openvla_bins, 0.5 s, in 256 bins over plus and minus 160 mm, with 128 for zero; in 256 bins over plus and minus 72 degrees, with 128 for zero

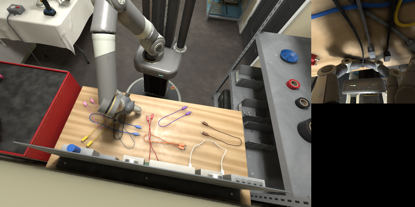R -141 7 903, 18 0 98, -86 -48 16, 6, tips 0 -16 157, 30 128 154, 0 13 160, -30 125 157. Base. Camera 1666, 3 -46 -89

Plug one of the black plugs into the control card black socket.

128 124 120 128 128 128 0 128 128 128 128 125 131 128 128 128 128 128 128 128 128 128
